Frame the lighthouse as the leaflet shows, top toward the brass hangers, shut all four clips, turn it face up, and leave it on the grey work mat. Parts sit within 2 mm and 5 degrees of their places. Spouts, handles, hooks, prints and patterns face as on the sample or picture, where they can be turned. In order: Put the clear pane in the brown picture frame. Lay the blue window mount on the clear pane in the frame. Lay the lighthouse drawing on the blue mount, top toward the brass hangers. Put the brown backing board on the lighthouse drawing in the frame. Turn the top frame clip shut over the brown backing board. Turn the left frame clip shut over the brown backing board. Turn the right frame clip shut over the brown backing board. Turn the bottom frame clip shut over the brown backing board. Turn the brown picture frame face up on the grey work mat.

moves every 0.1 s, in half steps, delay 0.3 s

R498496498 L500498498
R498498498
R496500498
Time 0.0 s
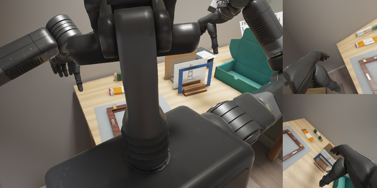C537 R555584433500600500446500584096t515488623i521606624m504606625r487607622l472604602e611591380 L440597398500600500555500416096t515512623i521394624m504394625r487393622l472396602e396567325

R492506497500502500500 L498498496
R486510499498502502500e495512506
R480514498496504502500e491516511
R474518500496504502500e491518511
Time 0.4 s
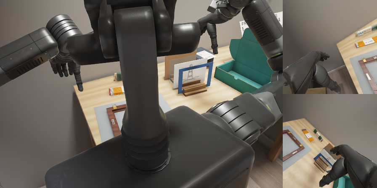C537 R554584433500600500446500584096t515488623i521606624m504606625r487607622l472604602e611591380 L440597399500600500555500416096t515512623i521394624m504394625r487393622l472396602e396567325

R468522499496504502500e489514513
R460524498496504504500e487516515
R452524496e482514518
R446524495498502504500e478514522
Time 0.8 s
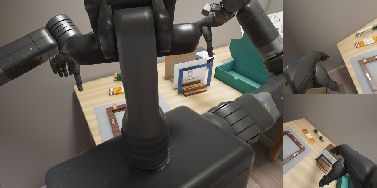C537 R550588433499600497448502585096t515488623i521606624m504606625r487607622l472604602e609593381 L440597398500600500555500416096t515512623i521394624m504394625r487393622l472396602e396567325

R440526492498502502500e478514524
R436524492498502502500e473512528
R433522490e471502527
R433518486e471494525
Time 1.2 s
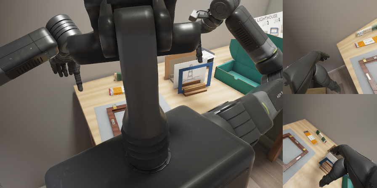C537 R541594433497600495449503586096t515488623i521606624m504606625r487607622l472604602e607595384 L440597398500600500555500416096t515512623i521394624m504394625r487393622l472396602e396567325

R433516482500500498500e473492526
R438514480e476488524
R441510482502498498500e474488524
R448510481504498498500e478486518
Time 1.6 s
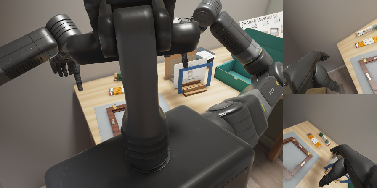C537 R529598431497600494450504587096t515488623i521606624m504606625r487607622l472604602e601596390 L440597398500600500555500416096t515512623i521394624m504394625r487393622l472396602e396567325

R452508481504498498500e478486518
R459504482504500496500e485480515
R467502485504500496500e487484513
R475500488e489488509
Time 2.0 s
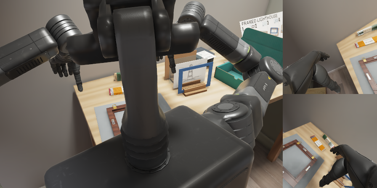C537 R518601428499600495449503586096t515488623i521606624m504606625r487607622l472604602e596594394 L440597398500600500555500416096t515512623i521394624m504394625r487393622l472396602e396567325

R483502488504498498500e491492505
R491500493e498494502
hold
hold
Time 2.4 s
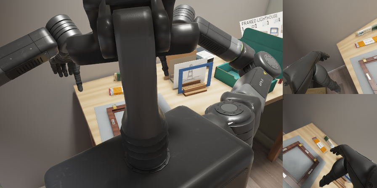C537 R512602426501600498449502586096t515488623i521606624m504606625r487607622l472604602e592591397 L440597398500600500555500416096t515512623i521394624m504394625r487393622l472396602e396567325

R498496496
hold
hold
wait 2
R498496496
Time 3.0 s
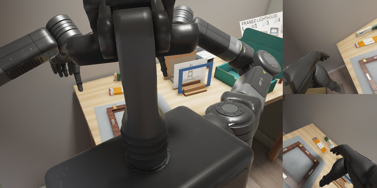C537 R511602426501600499449502586096t515488623i521606624m504606625r487607622l472604602e592590398 L440597398500600500555500416096t515512623i521394624m504394625r487393622l472396602e396567325

hold
hold
R500496496
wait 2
B500499500
B498493499
B494483498
B490472497
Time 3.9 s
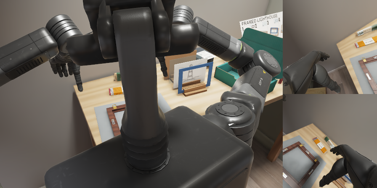C537 R511602425501600499449502586096t515488623i521606624m504606625r487607622l472604602e592590398 L440597398500600500555500416096t515512623i521394624m504394625r487393622l472396602e396567325

B487462496
B484454495
R504500500 B482448495
B480443494
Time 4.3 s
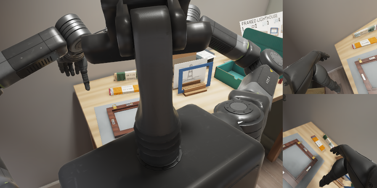C537 R519602427501600499449502586096t515488623i521606624m504606625r487607622l472604602e599590399 L448598400500600500554500416096t515512623i521394624m504394625r487393622l472396602e402567328

B479440494
L500498498 B479438493
B479439493
B480441493
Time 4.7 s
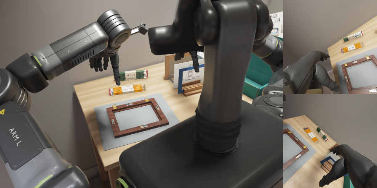C537 R544602433501600499451502587096t515488623i521606624m504606625r487607622l472604602e622590403 L473598407500600500553500415096t515512623i521394624m504394625r487393622l472396602e424567334

B481446494
B483451495
B486458496
B489467497
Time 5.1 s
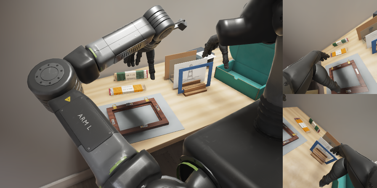C537 R574602439501600499452502588096t515488623i521606624m504606625r487607622l472604602e650590407 L502597415500600500551500414096t515512623i521394624m504394625r487393622l472396602e451567343

B492477497
B496488499
hold
hold
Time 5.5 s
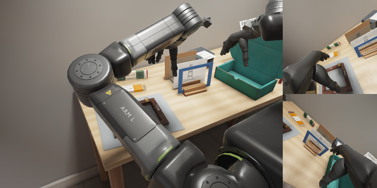C537 R592602442501600499453502588096t515488623i521606624m504606625r487607622l472604602e669590410 L520597419500600500550500414096t515512623i521394624m504394625r487393622l472396602e470567347

hold
hold
hold
hold
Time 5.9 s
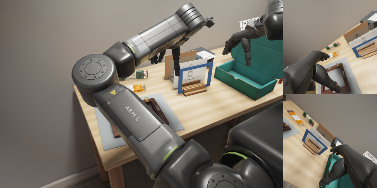C537 R592602442501600499453502588096t515488623i521606624m504606625r487607622l472604602e672590411 L520598419500600500550500414096t515512623i521394624m504394625r487393622l472396602e473567348

hold
hold
E502499
E519495
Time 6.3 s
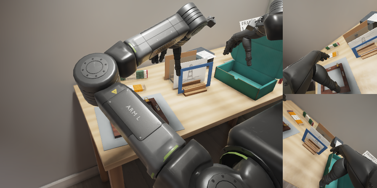C537 R593602442501600499453502588096t515488623i521606624m504606625r487607622l472604602e673590410 L521597419500600500550500414096t515512623i521394624m504394625r487393622l472396602e473567349

E548488
E578481
E595477
E590478
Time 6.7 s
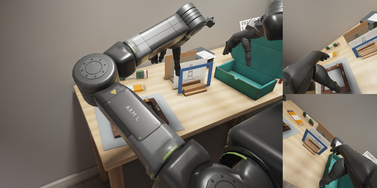C537 R593602442501600499453502588096t515488623i521606624m504606625r487607622l472604602e673590410 L521597419500600500550500414096t515512623i521394624m504394625r487393622l472396602e473567349

E565484
hold
hold
hold
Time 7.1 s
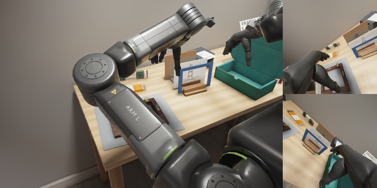C537 R593602442501600499453502588096t515488623i521606624m504606625r487607622l472604602e673590410 L521597419500600500550500414096t515512623i521394624m504394625r487393622l472396602e473567349

hold
hold
hold
hold
hold
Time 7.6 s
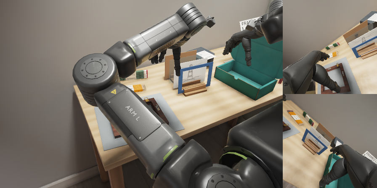C537 R593602442501600499453502588096t515488623i521606624m504606625r487607622l472604602e673590410 L521597419500600500550500414096t515512623i521394624m504394625r487393622l472396602e473567349

Ri501500500m501500500r500484501l500495502
Ri502500500r500456492l502471507
Rm502500500r502437465l506442492
Ri502500500r503451448l507441464
Rr503477456l505465455
Rr501496478l501491468
Rl500500488
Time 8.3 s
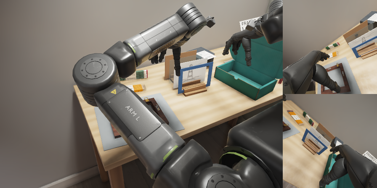C537 R593602442501600499453502588096t515488623i523605624m505606625r488563613l473574609e673590410 L521597419500600500550500414096t515512623i521394624m504394625r487393622l472396602e473567349

Rr500500496l501500494
hold
Rr500500498l501500498 Li501500500m501500500r500516501l500505502
Rr500500499l500500499 Li502500500r500544493l502529507
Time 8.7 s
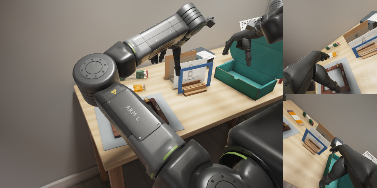C537 R593602442501600499453502588096t515488623i524605624m506606625r490540569l478539564e673590410 L521597419500600500550500414096t515512623i521394624m504394625r487393622l472396602e473567349

Lm502500500r502563465l506558492
Li502500500r503550448l507559464
Lr502522456l505535455
Lr501504479l501508466
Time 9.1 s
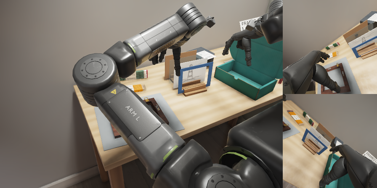C537 R593602442501600499453502588096t515488623i524605624m506606625r490540567l479539561e673590410 L521597419500600500550500414096t515512623i522395624m505394625r487411622l472404606e473567349

Ll500500485
Rt500502501i500496501m500498500 Lt500499500i500504501m500502500r500500495l501500494
R492498507500502500500t500507501i500490501m500493500 L489492491t500493501i500510501m500507500
R477500519t500511501i500486501m500488500 L472484484t500489501i500514501m500512500
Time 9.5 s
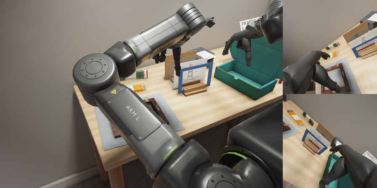C537 R593602442501600499453502588096t515488623i524605624m506606625r490540566l479539560e673590410 L521597419500600500550500414096t515512623i524395624m506394625r490460571l478461566e473567349

R458504538498504499500t500512501i500488500m500488500 L443482475502508501500t500485501i500512500m500512500
R443506553498506499500t500513500i500489500m500488500 L417488464503518502500t500487500i500511500m500512500
R431510564498508499500t500512500i500489500m500488500 L400496457503526502500t500488500i500511500m500512500
R427510571t500512500i500489500m500488500 L394500451506530501500t500487500i500512500m500512500e421530400
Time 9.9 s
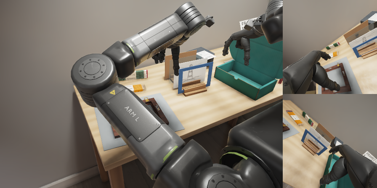C537 R592602444501600498454502589088t515494624i524595626m506600625r490540566l479539560e671591412 L519596418500600500550500414089t515506624i524405626m506400625r490460566l479461560e472567347

R427510571501506498500t500513500i500489500m500488500 L394504451506534501500t500486500i500511500m500512500
R429510572500506500500t500511500i500488500m500488500 L396504452506536501500t500488500i500512500m500512500
R426512573500506500500t500510500i500488500m500488500 L396506452506536501500t500490500i500512500m500512500
R428516574500506500500t500509500i500488500m500488500 L395508454506536501500t500491500i500512500m500512500
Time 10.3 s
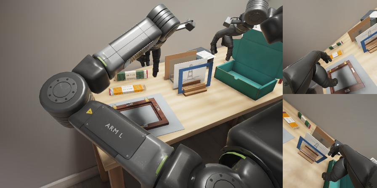C537 R579604456502600496458504590059t515509624i524581626m506585625r490540566l479539560e657593420 L502595411499600502537503407058t515490624i524419626m506416625r490460566l479461560e458571332

R430516571500506500500t500509500i500494500m500489500e418490518 L393510453506536501500t500491500i500506500m500511500
R437516563500506500500t500509500i500496500m500495500 L393508453506538501500t500495500i500504500m500505500
R452514549500506500500t500504500m500496500 L394508452507538499500t500497500m500503500
R471512532m500499500 L394510452507538499500i500502499e491524426
